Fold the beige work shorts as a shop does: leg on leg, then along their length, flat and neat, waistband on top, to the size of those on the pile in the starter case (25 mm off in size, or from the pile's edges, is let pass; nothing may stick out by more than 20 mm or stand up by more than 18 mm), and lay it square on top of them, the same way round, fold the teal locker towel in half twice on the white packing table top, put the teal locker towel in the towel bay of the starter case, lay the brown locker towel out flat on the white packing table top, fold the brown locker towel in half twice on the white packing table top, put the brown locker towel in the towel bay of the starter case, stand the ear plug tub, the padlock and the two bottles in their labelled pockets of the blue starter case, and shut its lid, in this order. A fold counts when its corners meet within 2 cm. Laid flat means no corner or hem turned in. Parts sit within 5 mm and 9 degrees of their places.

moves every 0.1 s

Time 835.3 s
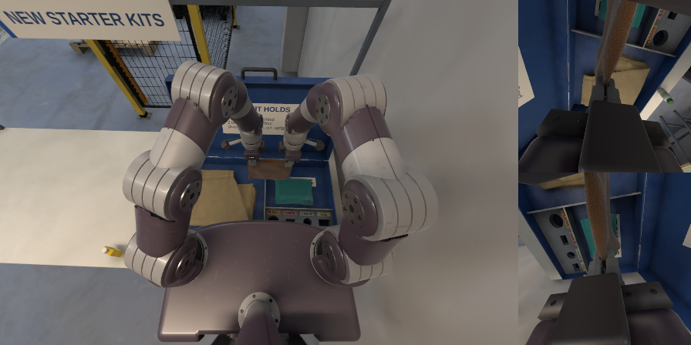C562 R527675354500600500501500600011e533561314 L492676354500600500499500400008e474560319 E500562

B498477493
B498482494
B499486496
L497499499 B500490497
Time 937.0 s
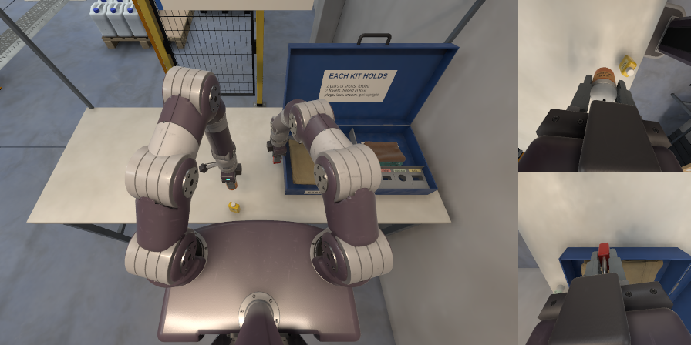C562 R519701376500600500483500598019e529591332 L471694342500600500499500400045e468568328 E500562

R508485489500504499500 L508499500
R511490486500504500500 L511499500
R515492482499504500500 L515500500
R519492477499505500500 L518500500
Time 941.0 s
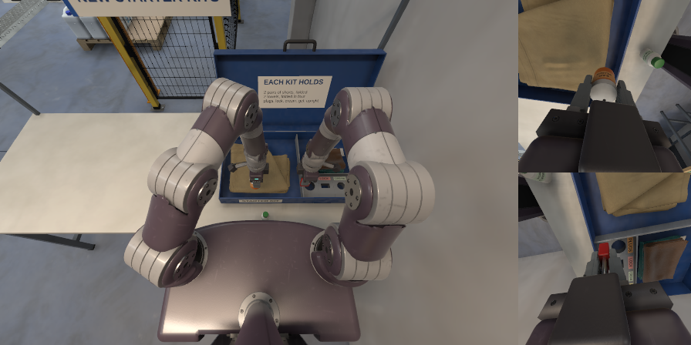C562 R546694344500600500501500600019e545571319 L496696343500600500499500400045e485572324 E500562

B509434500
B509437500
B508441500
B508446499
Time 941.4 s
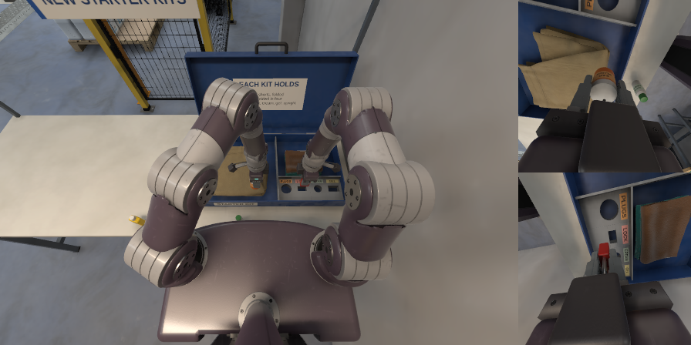C562 R546694344500600500501500600019e545571320 L496696343500600500499500400045e484572324 E500562

B507451499
B506456500
B505463500
B504470500
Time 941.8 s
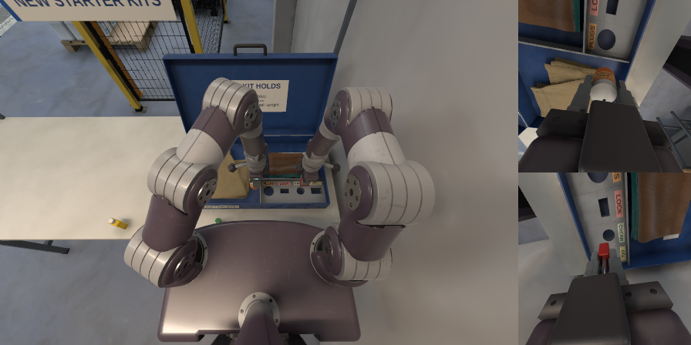C562 R545694344500600500501500600019e544571319 L495696343500600500499500400045e484572324 E500562

B503477500
B503484500
B502491500
hold
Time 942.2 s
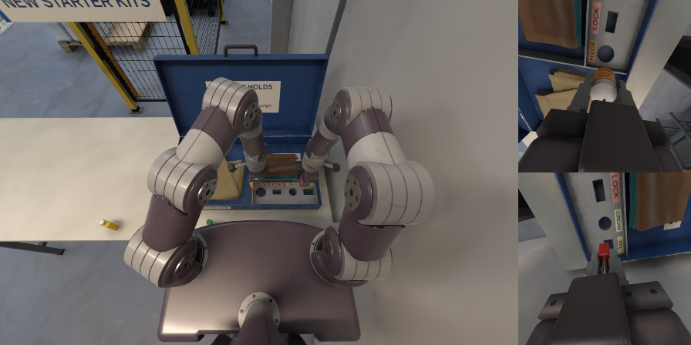C562 R545694344500600500501500600019e544571320 L495696343500600500499500400045e484572324 E500562

hold
hold
hold
hold
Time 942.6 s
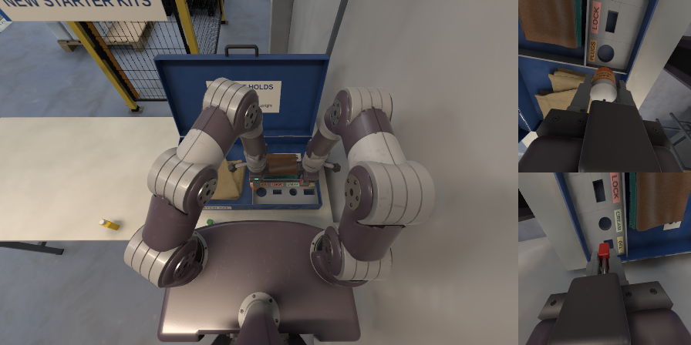C562 R546694344500600500501500600019e546571320 L496696344500600500499500400045e486572324 E500562

hold
hold
hold
L501502499
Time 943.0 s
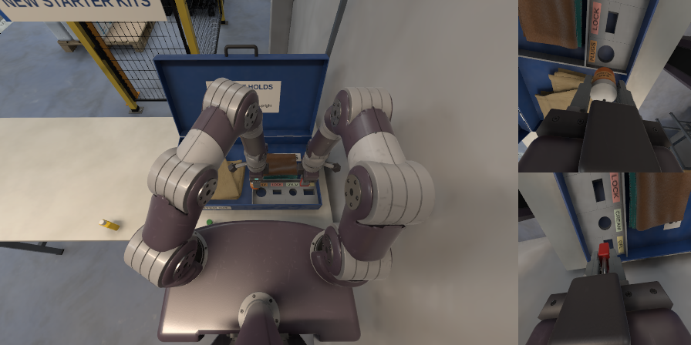C562 R546694344500600500501500600019e546571320 L496696343500600500499500400045e485572324 E500562

L504506499
L507508499
L508510499
L507511499
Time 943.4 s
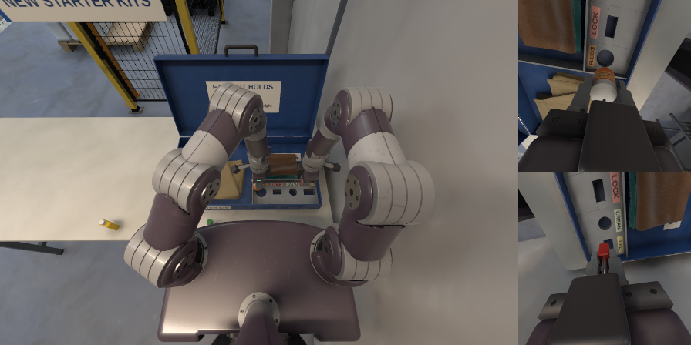C562 R546694344500600500501500600019e546571320 L499700344500600500499500400045e488575325 E500562

L506512500
L504513499
L503514499
L502515499
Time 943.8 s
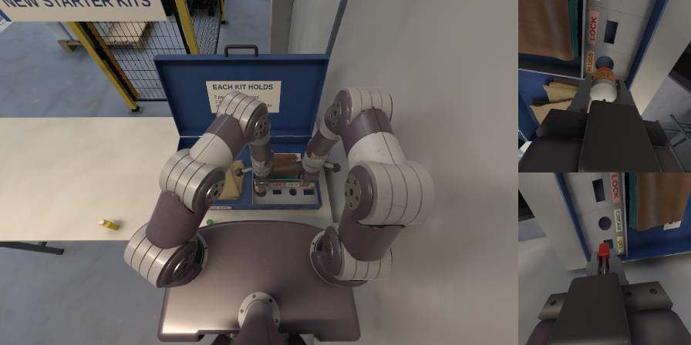C562 R546694344500600500501500600019e546571320 L501706344500600500499500400045e490581326 E500562

L501514499
L500514499
L500513499
L500510499
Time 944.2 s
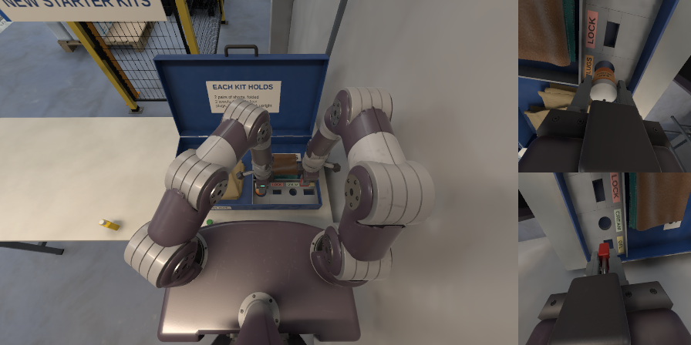C562 R546694344500600500501500600019e545571320 L501713344500600500499500400045e491588327 E500562

L500508499
hold
hold
L499499499
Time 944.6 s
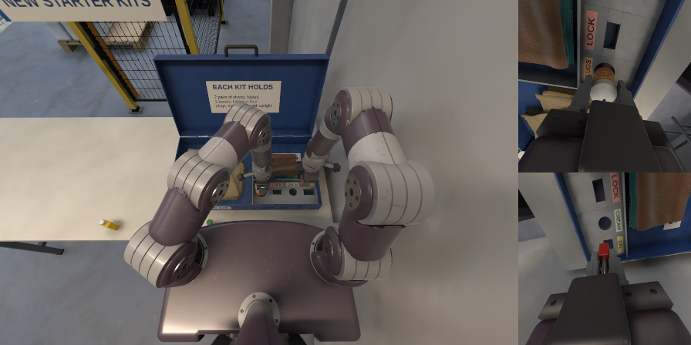C562 R546694344500600500501500600019e545571320 L502715344500600500499500400045e492590328 E500562

hold
hold
L499501499
L499502499
L500503499
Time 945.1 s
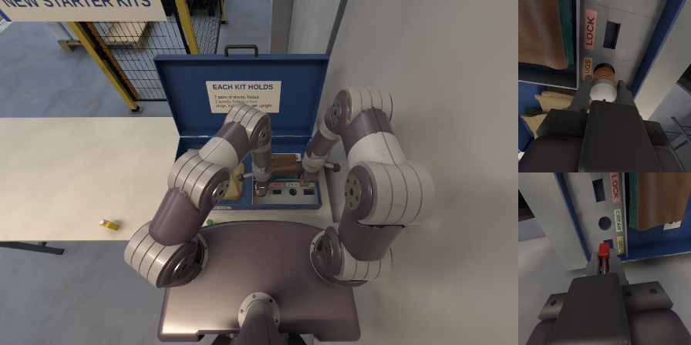C562 R546694344500600500501500600019e545571320 L502716344500600500499500400045e492590328 E500562

L500503499
L500503499
L499504499
L499503499
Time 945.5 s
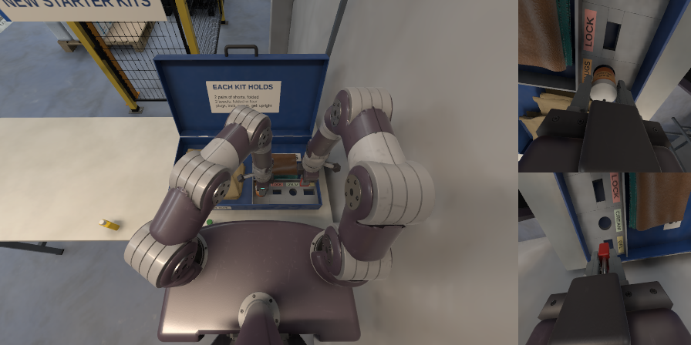C562 R546694344500600500501500600019e545571320 L502718343500600500499500400045e492592328 E500562

L499502499
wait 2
L499499499
L500498499
hold
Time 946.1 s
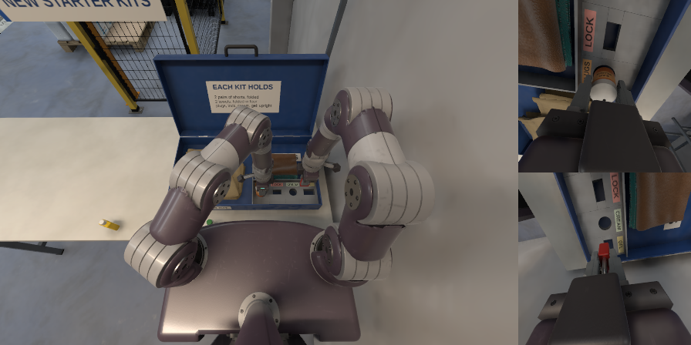C562 R546694344500600500501500600019e545571320 L502718343500600500499500400045e492593328 E500562

L501499499
L501501499
L500503499
L499504499
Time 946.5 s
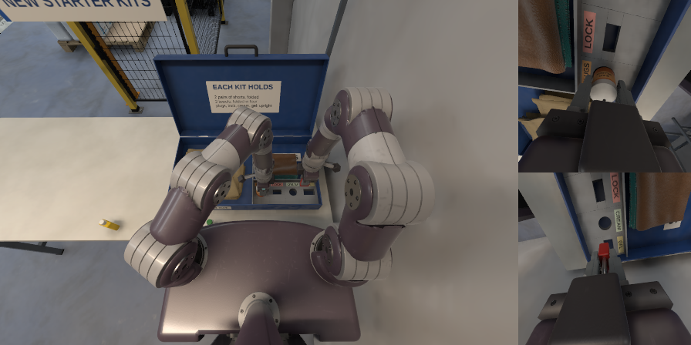C562 R546694344500600500501500600019e545571320 L502719344500600500499500400045e492594328 E500562

L499504499
L499502499
hold
hold
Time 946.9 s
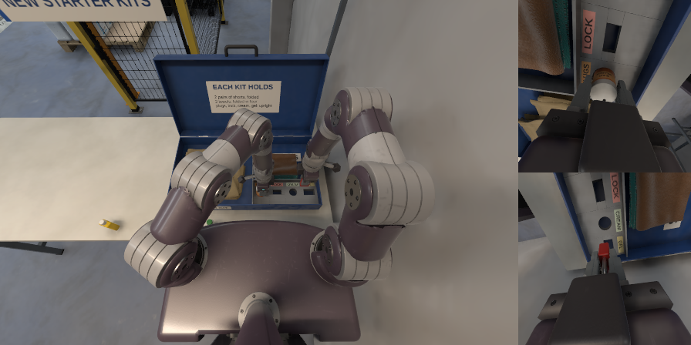C562 R546694344500600500501500600019e546571320 L502720343500600500499500400045e493595328 E500562

L499501499
L499502499
L499503500
L500503500
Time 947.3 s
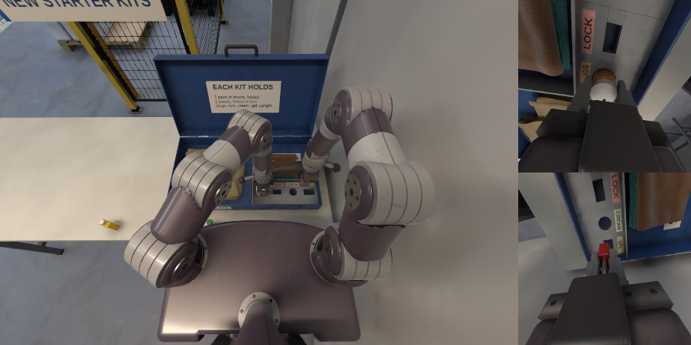C562 R546694344500600500501500600019e545571320 L502722344500600500499500400045e493596328 E500562

L500503499
L499503498
L499503499
L499502499
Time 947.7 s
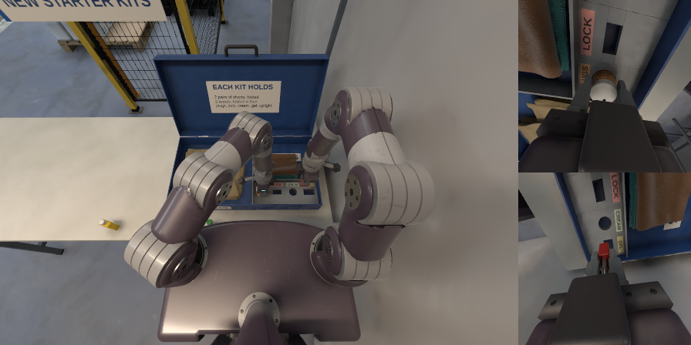C562 R546694344500600500501500600019e545571320 L502723344500600500499500400045e493598328 E500562

hold
hold
hold
L500501499
L500503500
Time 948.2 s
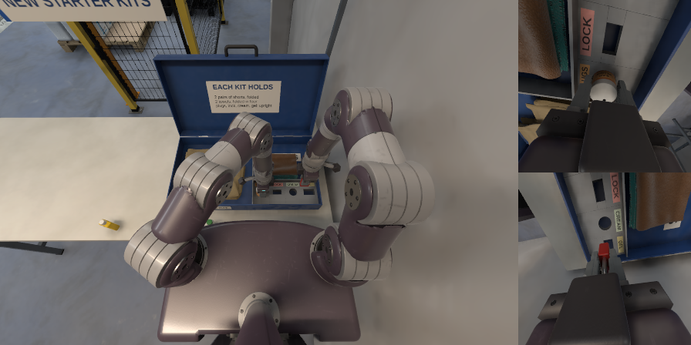C562 R546694344500600500501500600019e545571320 L502724343500600500499500400045e493598328 E500562

hold
hold
hold
L499500498
L499501498
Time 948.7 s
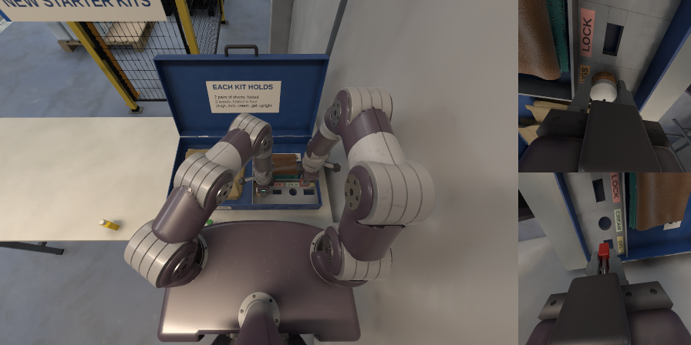C562 R546694344500600500501500600019e545571320 L502724344500600500499500400045e493599329 E500562

L499501499
hold
hold
L499500499500500500511
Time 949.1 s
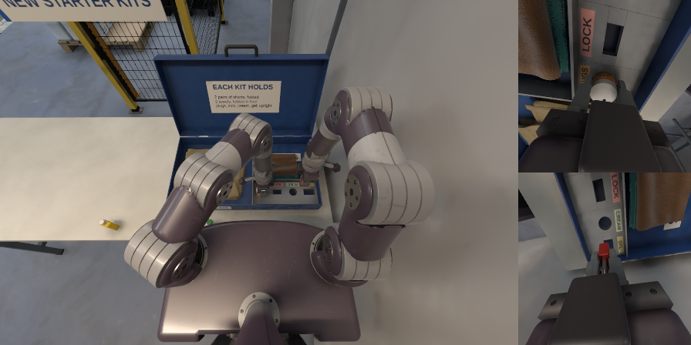C562 R546694344500600500501500600019e545571320 L502724344500600500499500400045e493599329 E500562

L499499499500500500517
L499498499
L499497499
hold
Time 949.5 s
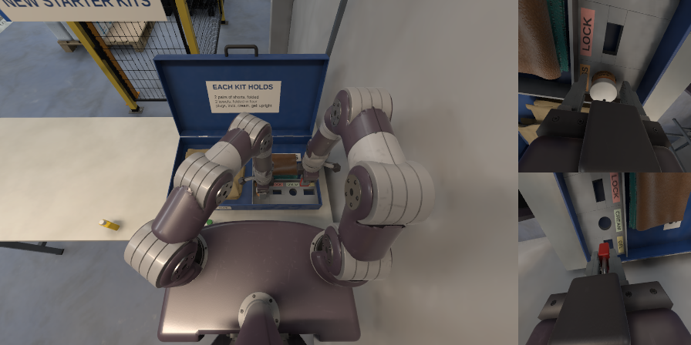C562 R546694344500600500501500600019e545571320 L502724344500600500499500400062e493599328 E500562

hold
hold
L500493499
L500486499
R499499499 L499482499
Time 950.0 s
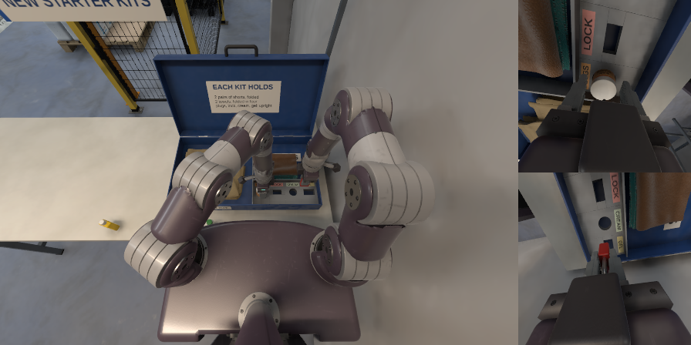C562 R546694344500600500501500600019e545571320 L502721344500600500499500400062e493596328 E500562

L499481498
R498500499 L499480499
R497500499 L499480499
R497500499 L497481499
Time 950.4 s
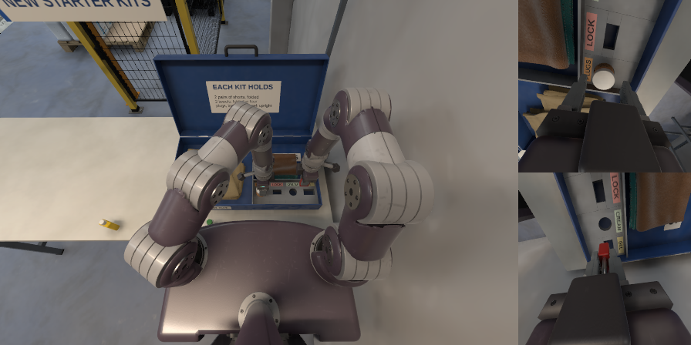C562 R545695344500600500501500600019e545572320 L502713343500600500499500400062e492588327 E500562

R497500499 L493481498500500500497
R497501500 L486480495
R496501500 L480480492500500500496
R495502499 L475482491
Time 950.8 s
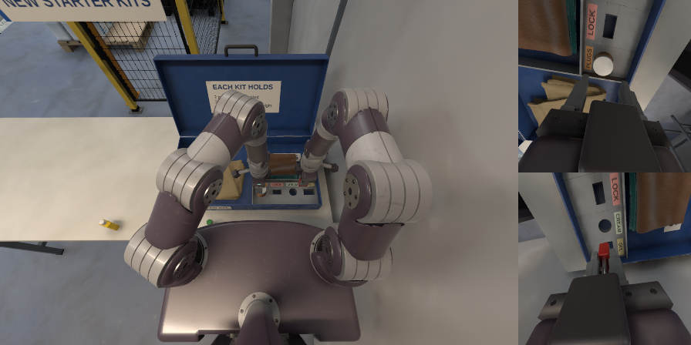C562 R544695344500600500501500600019e544572320 L497704342500600501499501400057e487579326 E500562

R493502499 L471485489
R489503500 L471489488
R486505500 L472493487
R482507500 L473496487
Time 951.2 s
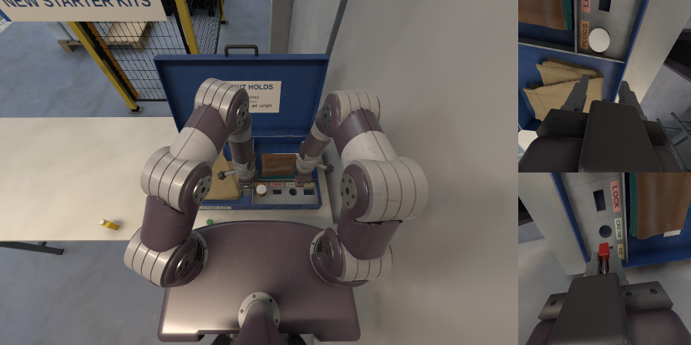C562 R540698345500600500501500600019e541574321 L485699337500600501499501400057e480572326 E500562

R479508500 L474498485499500500497
R478508500 L474498483
R478509500 L474498482
R478509501 L475499481
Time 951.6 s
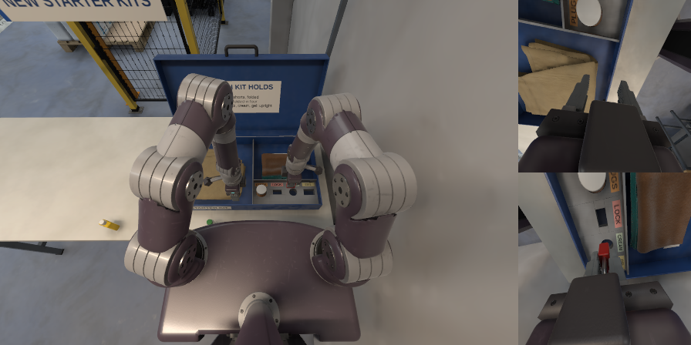C562 R531702345500600500501500600019e535578323 L474698330501600500499500400054e472571327 E500562

R480510500e492506501 L475499479e484500505
R484510500 L475499479
R488510500 L476499479
R491509499 L479499479
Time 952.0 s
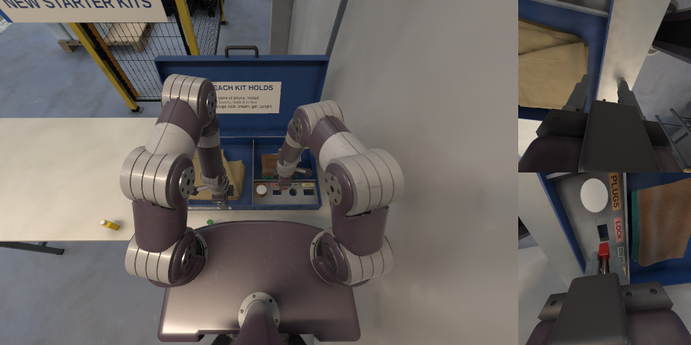C562 R524708346500600500501500600019e529584324 L463699322501600500499500400054e464572329 E500562

R493508499 L481499479500500501497
R494508499 L482499480
R495509500 L483500481
R496508500 L486502482
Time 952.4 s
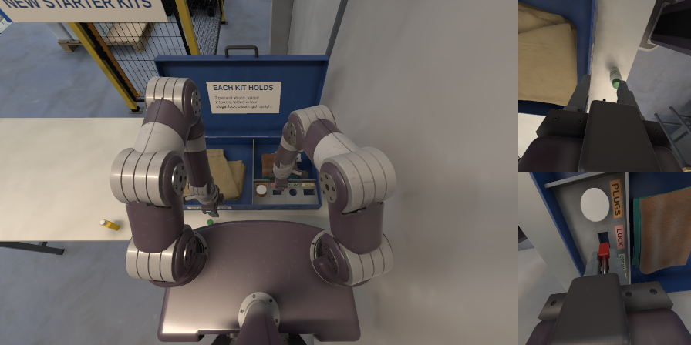C562 R521712346500600500501500600019e527589325 L455699313501600500499500400051e456574330 E500562

R496508499 L488503483
R497507499 L489505484
R498506499 L491506485
R499506499 L493506486
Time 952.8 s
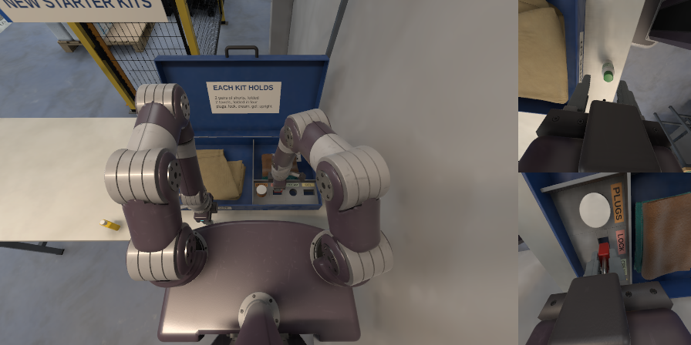C562 R519716346500600500501500600019e526592325 L450701307501600500499500400051e449578331 E500562

R499505499 L494505488
R500502499 L496502493
L499500497
hold
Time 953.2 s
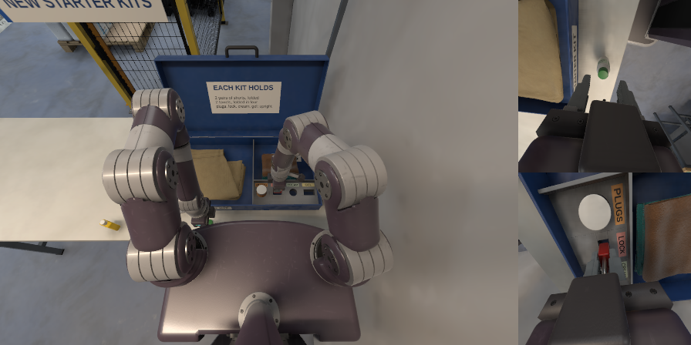C562 R519717346500600500501500600019e526594325 L448703304500600500499500400051e446581331 E500562

hold
hold
hold
L501499499
hold
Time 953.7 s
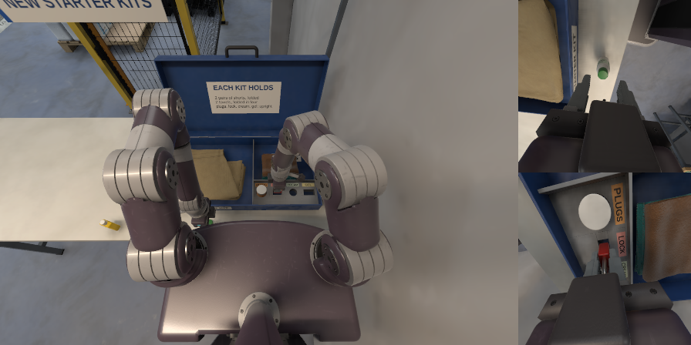C562 R519717346500600500501500600019e526593325 L448703304500600500499500400051e446581331 E500562

L501500499
hold
hold
hold
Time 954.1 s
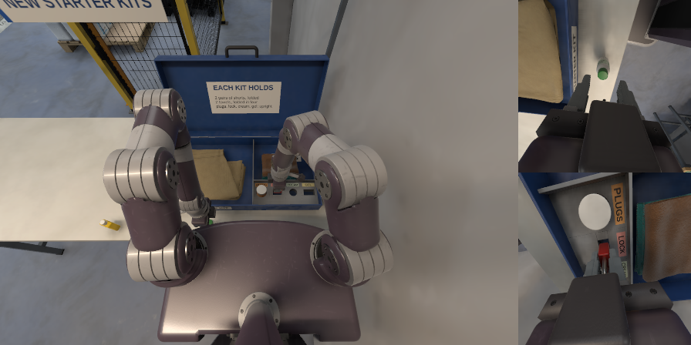C562 R519717346500600500501500600019e526593325 L448703304500600500499500400051e446581331 E500562

R500500499 L501502499
R500502499 L500506499
R500503500 L500509500
R500503500 L500510500
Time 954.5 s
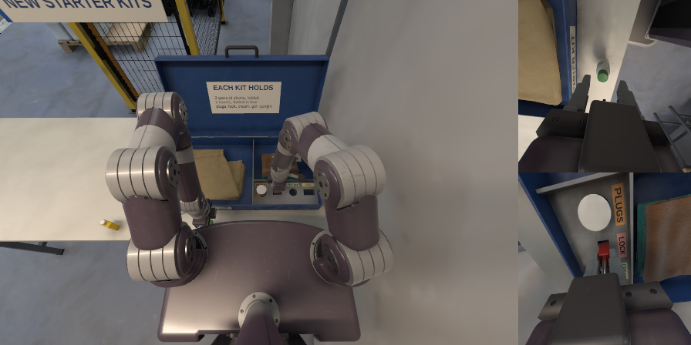C562 R519719346500600500501500600019e525595326 L448706304500600499499499400051e446584332 E500562

R501503499 L500511500
R501504499 L500512500
R500504499 L500512499
R500503499 L500510499
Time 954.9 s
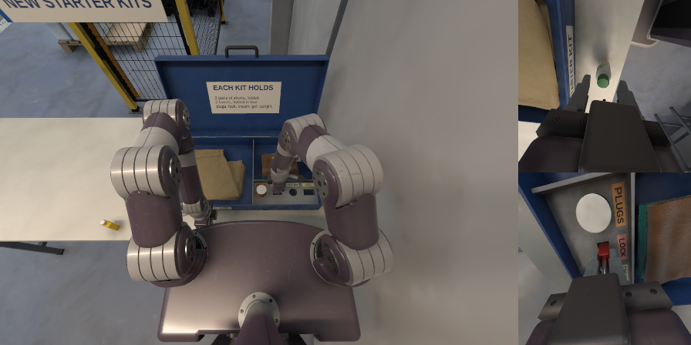C562 R519721346500600500501500600019e525597326 L448712304500600499499499400051e446590333 E500562

R500503499 L500508500
R501502499 L500507500
R501501499 L501504499
hold
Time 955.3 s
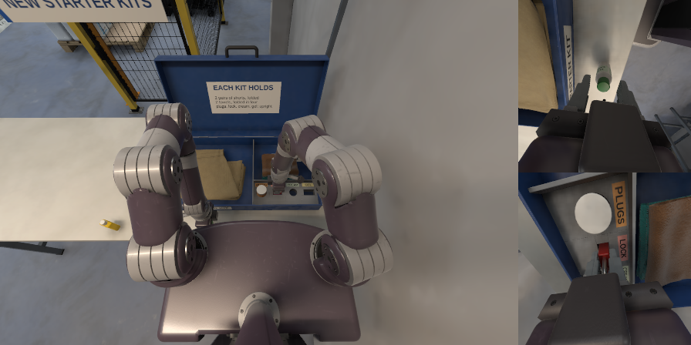C562 R519722346500600500501500600019e525598326 L448714304500600499499499400051e446594334 E500562

hold
hold
R500500499 L500502499
R500501499 L500505499
R500502499 L500507499
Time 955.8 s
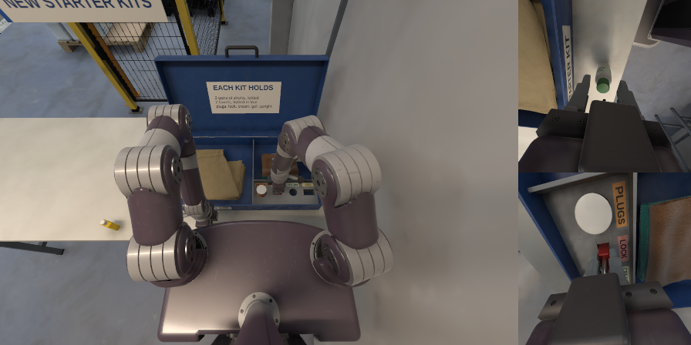C562 R519722346500600500501500600019e525598326 L448716304500600500499500400051e446595334 E500562

R500503499 L500509500
R501503499 L500510500
R501504499 L501510499
R500504499 L501510499
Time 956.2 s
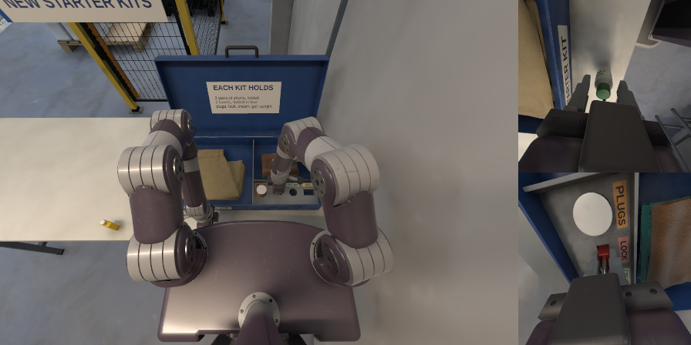C562 R519724346500600500501500600019e525600327 L448720304500600499499499400051e446600334 E500562

R500503499 L500509499
R501502499 L500507499
R501502499 L500505499
L501503499
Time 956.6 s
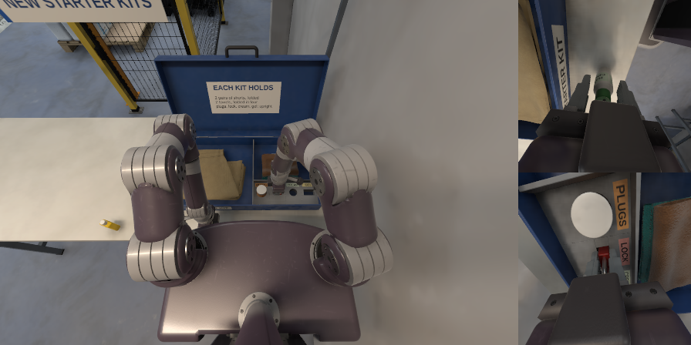C562 R519726346500600500501500600019e525602327 L448724304500600499499499400051e446604334 E500562

hold
hold
L500499499
R500499499500500500505 L500499499501500500495
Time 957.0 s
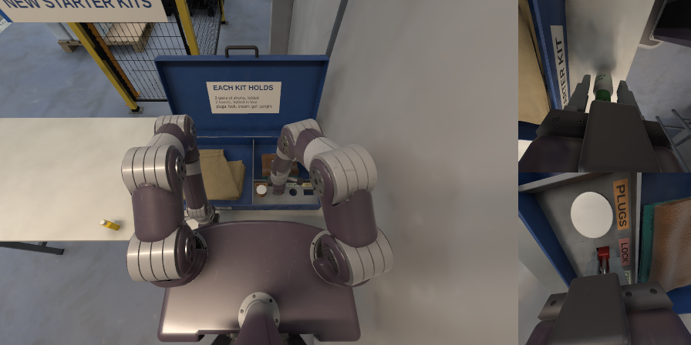C562 R519726346500600500501500600019e525602327 L448724304500600500499500400050e446604335 E500562

hold
R500500499 L500499500500500500495
R500501499
L501500499500500500495
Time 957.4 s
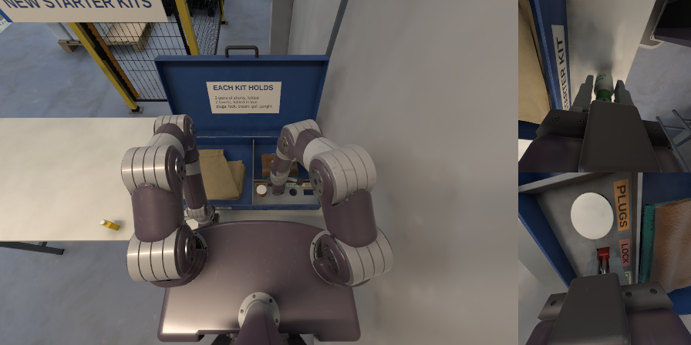C562 R519727346500600500501500600019e525602327 L448724304500600500499500400036e446604334 E500562

R501500500 L501500499
L500499499500500500495
hold
L501499499500500500495
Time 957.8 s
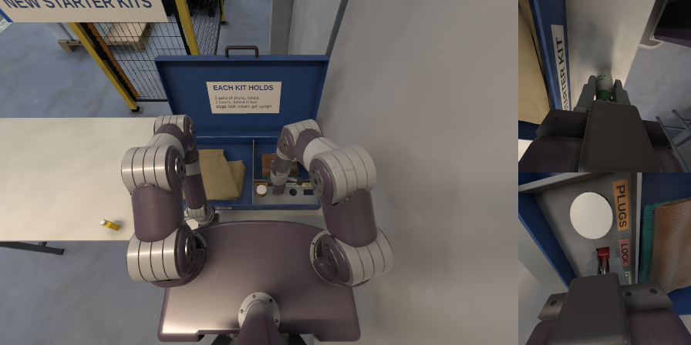C562 R519727346500600500501500600019e525602327 L448724304500600500499500400033e446604335 E500562

hold
hold
R500499499500500500511
R500499499500500500517
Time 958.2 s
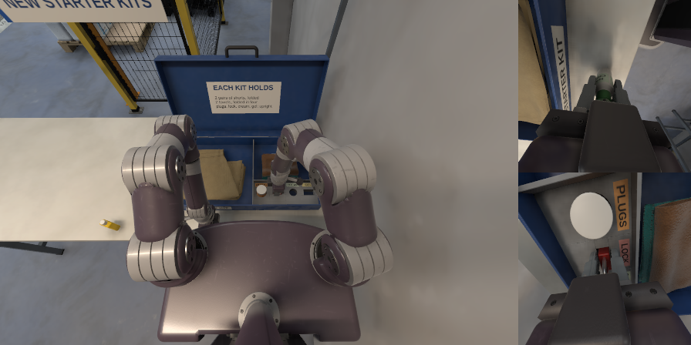C562 R519726346500600500501500600036e525602327 L448724304500600500499500400033e446604335 E500562

R500498499
R500497499
L500499499
R501499499
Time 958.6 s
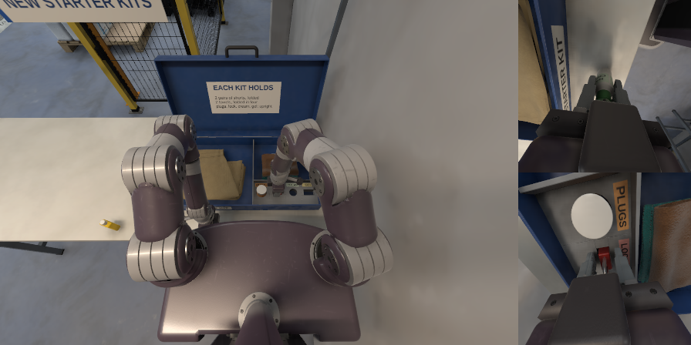C562 R519726346500600500501500600036e525602327 L448724304500600500499500400033e446604335 E500562

hold
hold
R500493499 L500492499
R500486499 L500484499
R501482499 L501480499
